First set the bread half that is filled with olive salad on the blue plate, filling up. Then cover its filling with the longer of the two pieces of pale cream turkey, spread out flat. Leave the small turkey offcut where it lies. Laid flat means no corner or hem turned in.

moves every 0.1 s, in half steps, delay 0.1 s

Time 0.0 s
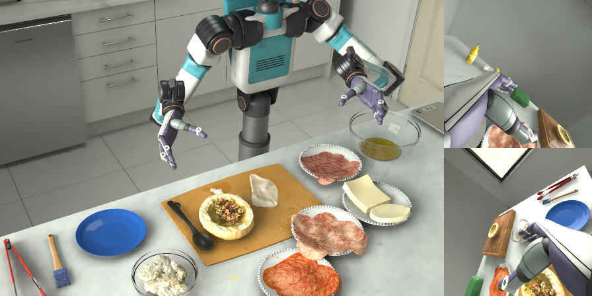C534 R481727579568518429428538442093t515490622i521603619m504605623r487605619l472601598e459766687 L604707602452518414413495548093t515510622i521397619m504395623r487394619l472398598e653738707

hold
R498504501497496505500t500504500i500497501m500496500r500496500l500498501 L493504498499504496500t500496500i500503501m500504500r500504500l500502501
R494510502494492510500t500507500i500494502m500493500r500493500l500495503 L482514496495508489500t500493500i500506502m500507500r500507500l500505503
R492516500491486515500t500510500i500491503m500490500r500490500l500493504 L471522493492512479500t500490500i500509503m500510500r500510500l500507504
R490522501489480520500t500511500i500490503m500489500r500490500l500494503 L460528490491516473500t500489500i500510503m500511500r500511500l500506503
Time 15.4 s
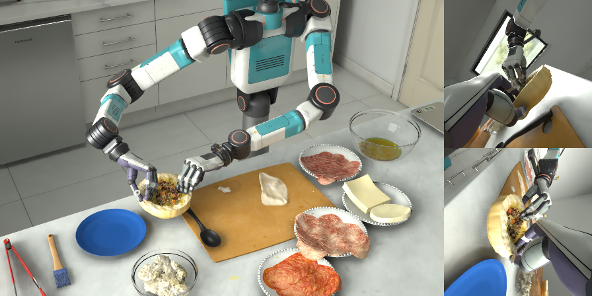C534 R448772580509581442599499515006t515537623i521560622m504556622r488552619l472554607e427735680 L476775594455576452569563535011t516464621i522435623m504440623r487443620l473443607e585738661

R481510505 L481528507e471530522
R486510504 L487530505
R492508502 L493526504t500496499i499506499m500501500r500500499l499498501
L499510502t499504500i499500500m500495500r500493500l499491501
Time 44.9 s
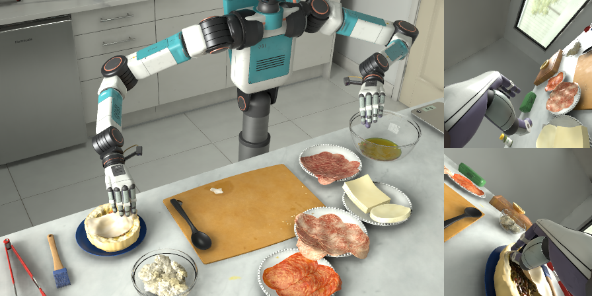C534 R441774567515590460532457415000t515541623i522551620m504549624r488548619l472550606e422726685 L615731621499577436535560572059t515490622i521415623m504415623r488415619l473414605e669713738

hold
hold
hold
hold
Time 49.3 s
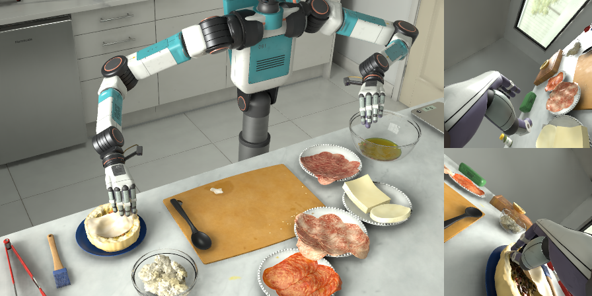C534 R442774568515591460532457415000t515541623i522551620m504549624r488548619l472550606e422727686 L615731621499577436535560572059t515490622i521415623m504415623r488415619l473414605e669713738

R503498510t503520491m501493497l501498500e507512511
R502498506504500501500t501508496i499501500m500505500r499509502l498506502e501504504
R502494501507500502500t500485500i499521503m499524501r498530503l496522502e497496495
R502492499509500504500t500468500i501530503m499534500r498538500l499537499e496492491
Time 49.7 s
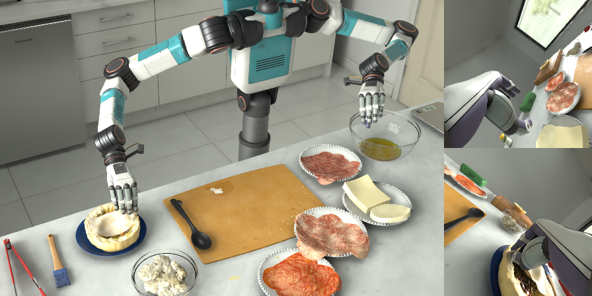C534 R442773569515591462532459415000t515541622i522553621m504552624r487553621l471553607e423728687 L615731621499577436535560572059t515490622i521415623m504415623r488415619l473414605e669713738

R499492498509500504500t500464500i499530502m500533500r500528499l501528498e497492490
R499494498507500504500t500476499i499520500m500517498r502511498e499496490
R500494500507500504500t500491499m500508498r502506498l502508498e500498492
R500492500509500504500l502505498e500500492
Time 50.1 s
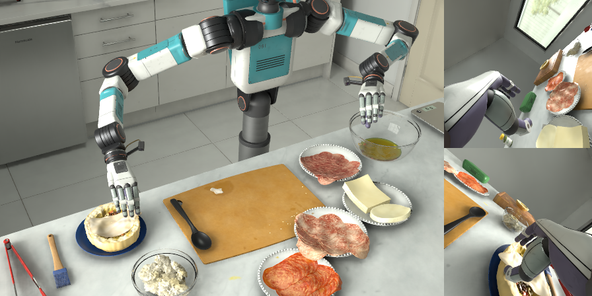C534 R442772569512594468533466412063t515508622i521586623m504586624r487585621l471584606e422727685 L615731621499577436535560572059t515490622i521415623m504415623r488415619l473414605e669712738

R500492500509500502500e499498490
R502492499509500502500r500501500e497492488
R502490499507500504500e495490489
R504478501505500503500e501502496
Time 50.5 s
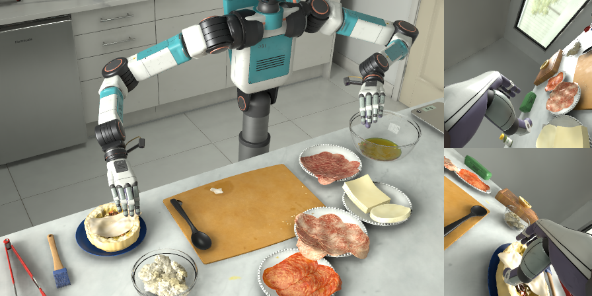C534 R442770569510596474534472410066t515507622i521588623m504588623r488589619l472589604e422726683 L615731621499577436535560572059t515490622i521415623m504415623r488415619l473414605e669713738

R507464504e506514500
R510454506
R514450505
R522440505496500499500
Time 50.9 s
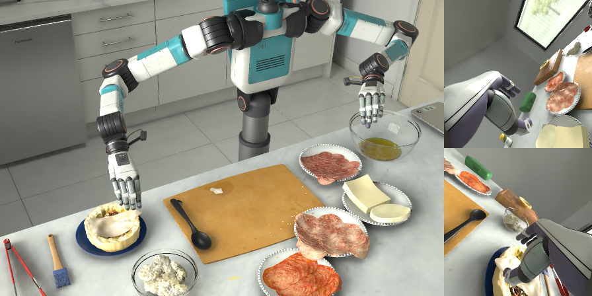C534 R444762570509597476534474410066t515507622i521588623m504588623r488589620l472589604e422727683 L615731621499577436535560572059t515490622i521415623m504415623r488415619l473414605e669713738

R528430505493500498500
R533422508493500496500
R537420507493500496500
R530434505493500498500
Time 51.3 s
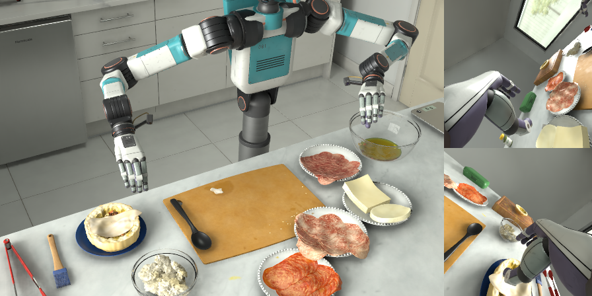C534 R451746571511595471533469411066t515507622i521588623m504588623r488589620l472589604e421726684 L615731621499577436535560572059t515490622i521415623m504415623r488415619l473414605e669713738

R521452503495498497500
R511476503498498499500
R502492501
hold
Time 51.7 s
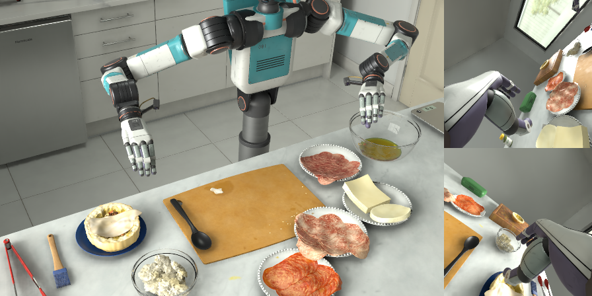C534 R455738572512594468534466412066t515507622i521588623m504588623r488589620l472589604e421725683 L615731621499577436535560572059t515490622i521415623m504415623r488415619l473414605e669713738

hold
hold
hold
hold
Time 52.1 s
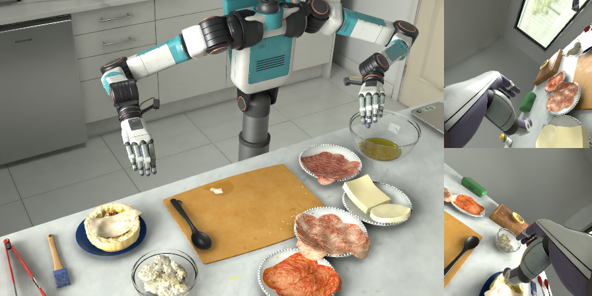C534 R455738571512594468534466412066t515507622i521588623m504588623r488589620l472589604e421725683 L615731621499577436535560572059t515490622i521415623m504415623r488415619l473414605e669713738

hold
hold
hold
hold
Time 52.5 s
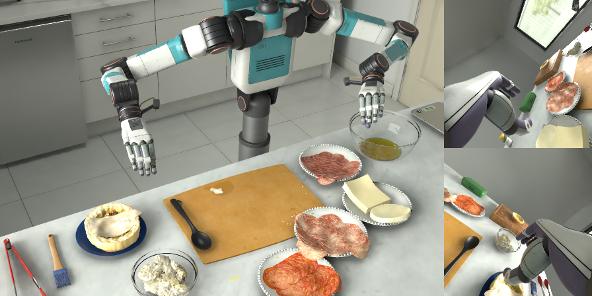C534 R455738571512594468534466412066t515507622i521588623m504588623r488589620l472589604e421725683 L615731621499577436535560572059t515490622i521415623m504415623r488415619l473414605e669713738

done
